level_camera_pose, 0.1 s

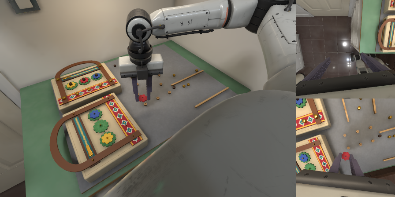R -20 398 365, 1 100 0, 99 -1 14, 32. L -430 241 -44, 0 100 0, 75 0 66, 128. Base. Head -41 48. Camera 488, 0 75 67, 100 0 0
R495600341501600500599499514032 L392560239500600500575500566128 B500500500 E500500

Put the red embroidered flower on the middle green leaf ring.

R485597333500600500593500537000
